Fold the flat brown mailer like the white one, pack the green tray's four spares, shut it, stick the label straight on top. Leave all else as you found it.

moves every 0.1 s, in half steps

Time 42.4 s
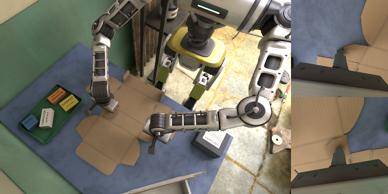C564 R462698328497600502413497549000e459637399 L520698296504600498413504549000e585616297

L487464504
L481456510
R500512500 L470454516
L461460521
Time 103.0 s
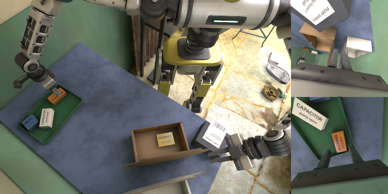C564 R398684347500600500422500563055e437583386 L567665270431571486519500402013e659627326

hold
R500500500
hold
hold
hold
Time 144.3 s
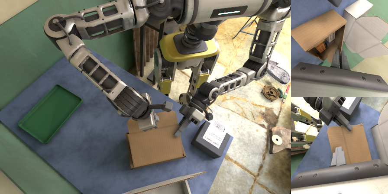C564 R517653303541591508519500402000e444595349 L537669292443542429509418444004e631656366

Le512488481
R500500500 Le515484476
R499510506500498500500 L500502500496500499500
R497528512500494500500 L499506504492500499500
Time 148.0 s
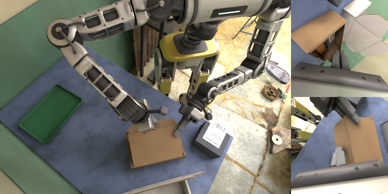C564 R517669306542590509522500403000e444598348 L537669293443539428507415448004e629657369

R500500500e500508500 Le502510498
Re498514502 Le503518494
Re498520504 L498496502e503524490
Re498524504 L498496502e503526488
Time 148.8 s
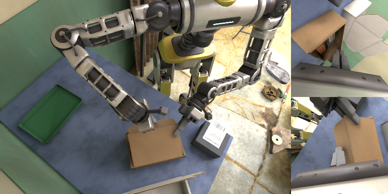C564 R517669306542590510523500403000e443606350 L537670293443539428508415448004e630666365

hold
hold
hold
hold
hold
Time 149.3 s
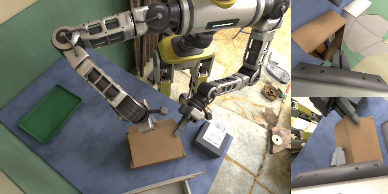C564 R517669306542590509523500403000e443606350 L536669293443539428508415448004e630667365

Le509494493
Le517486480
Le522482472
hold
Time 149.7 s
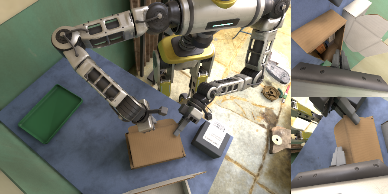C564 R517669306542590509523500403000e443606350 L536670293443539428508415448004e632665361

hold
hold
R501506492500498502500 L498496500503502504500
R502512484 L498494498507502505500
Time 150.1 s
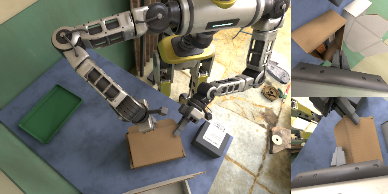C564 R517669305542590510523500403000e443607350 L536669293443539428508415448004e632664360

R503514476500498500500 L498496500503502504500e495506509
R503516474 L498502504494502501500e491516525
R502518482 L497510508484500500500e489526543
R501520492 L497516512476502497500e487530555
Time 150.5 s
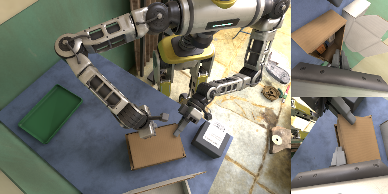C564 R517672301541591511524501403000e445610346 L537670292444537426508413451004e630667365

R500522502 L494518515472504496500
R497522508 L494522517472506496500
R497522510 L494524517472508495500
R496518514 L494524515474506495500
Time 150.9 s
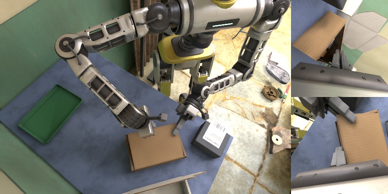C564 R517678303541591511524501403000e445611347 L536674294446524419505405469004e627672376

R496488516 L495520511484506496500e492512535
R497458512 L497512508494504497500e498504516
R508450483 Le501500506
R520464450
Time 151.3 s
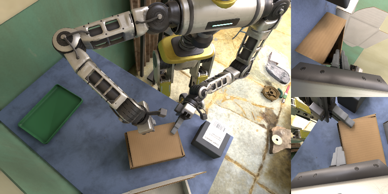C564 R517672304541591510524500403000e444608349 L535676296445520419502403475004e626673379

R525488431
R521508428
R519520428 L502500500
R517526430
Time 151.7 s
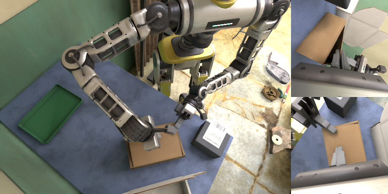C564 R521672289541591510524500403000e451617337 L535676296445520419501403475004e626673380

R513526447
R508520471
R503510488
hold
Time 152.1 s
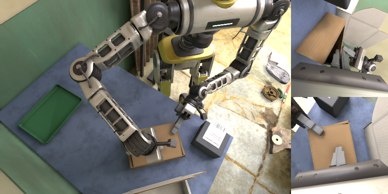C564 R523676281541591510524500403000e456621332 L535676296445520419501403475004e626673380

hold
R498504502
R496508503 L500500500500500502521
R498508504 L504500502
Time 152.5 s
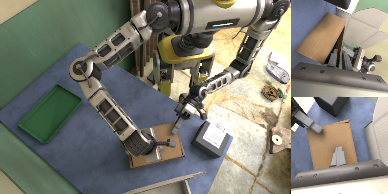C564 R523677282541591510524500403000e456621332 L536676296445520419502403475025e626673380

L505498505
L515500510
L524500515
L534496520
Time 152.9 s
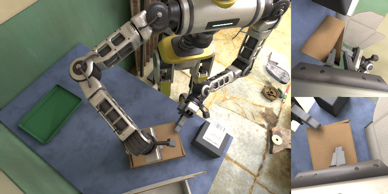C564 R523677282541591510524500403000e455621332 L538676298444519419502403475025e629674382

L539496523
R498504500 L539498525
L532496520e536498515
L519498512e524498505
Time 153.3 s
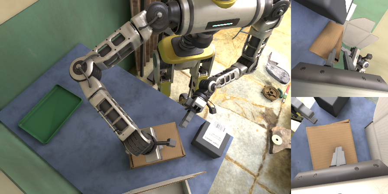C564 R523677282541591510524500403000e455621332 L547675303445519419502403475025e637674387

Le508498501
hold
hold
R500510502500502502500 L532484504507502491500
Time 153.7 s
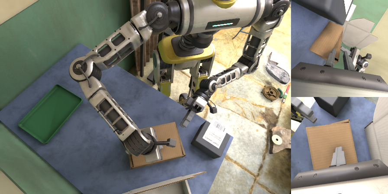C564 R523677282541591510524500403000e455621332 L548675303445520419502403475025e638673387

R499516504 L565470512514504482531
R499518504500502500500 L588468521521506476500
R499518504 L600476525526506473500e606436459
R500518502 L607488528528506469500e607426467
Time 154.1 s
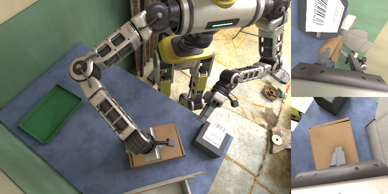C564 R523680282541591509523499403000e455622333 L567669308447542426483410460056e657664379

R500518502 L609498528528506469500e599420482
R500516502 L609500528526504471500e591418495
R500512502 L605500527526504473500
R500512502 L582502520521504478500
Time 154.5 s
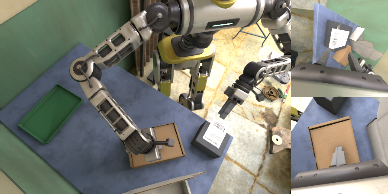C564 R523681282542591509523499403000e455622333 L590669314456565438465424445056e677647377

L555500513514504484500
L527500507
L510500501
hold
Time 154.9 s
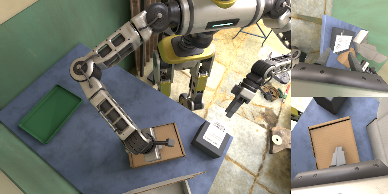C564 R523681282542590509523499403000e455622333 L595669315459570441460428443056e682641379

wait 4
L498500498
hold
hold
hold
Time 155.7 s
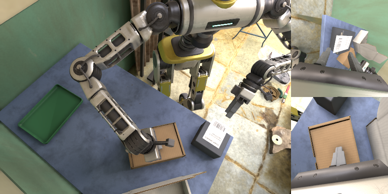C564 R523681282542590509523499403000e455622333 L595669315459570441460428443056e682641379

R492496503 L496514485502500498500
R478482501 L489526474502498498500
R450474496 L484534470
R426476497 L482536469
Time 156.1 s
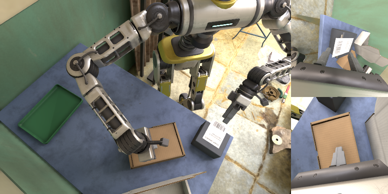C564 R518678282541591509523500403000e453620335 L593674310460571442460429442056e678644376

R414480497 L481534473
R420482496 L485526478500500500460
R440486496 L492514487500500500460e493502489
R460492497 L499502496500500500460
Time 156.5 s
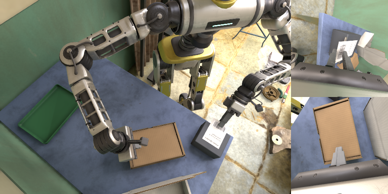C564 R500674282541591509523499403000e448615341 L590679306460571442460429441011e675647373

R480498497 L495490491498500502480
hold
hold
hold
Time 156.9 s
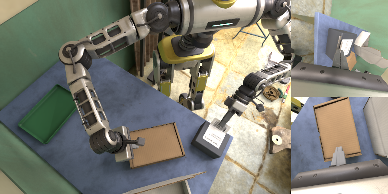C564 R499674282541591509523500403000e448614342 L590677305459569441461428443000e675646372

hold
hold
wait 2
R501502496
hold
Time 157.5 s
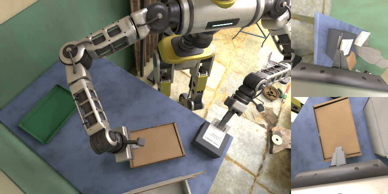C564 R499674281541591509523500403000e448614342 L590677305459569441461428443000e675646373

hold
hold
L500492502
L500470502
L500446502
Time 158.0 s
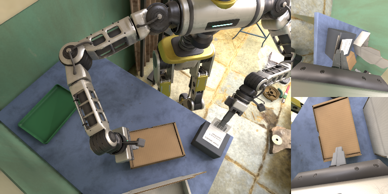C564 R499674281541591509523500403000e448614342 L590676305460570441460429442000e675646371

L500434502
L496416498e503468462
R500500500 L485408494500502500500e493464447
L452432484500510500500
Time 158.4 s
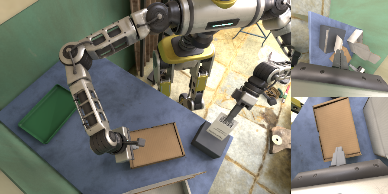C564 R499674281541591509523500403000e448614342 L588657305459571442460429442000e675639363

L417468473500518500500
L395494467500520500500
L391506466500520500500e418504433
L391508466498520500500e419498441
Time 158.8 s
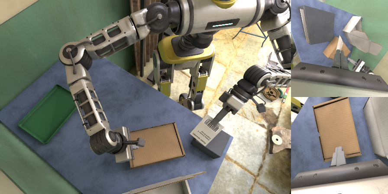C564 R499674281541591509523500403000e448614342 L571653300453571448453430447000e659640347

L391508466498520502500e418496449
L391510466500520502500
L393510466500520500500
L391510466500520500500
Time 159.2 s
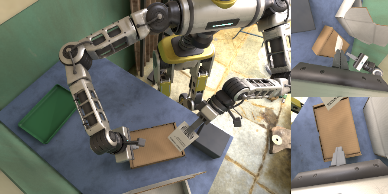C564 R499674281541591509523500403000e448614342 L545656292445571456445430455000e640638337

L395510469498522502500
L408508476498532502500
L426504483500542502500
L443500489500546502500
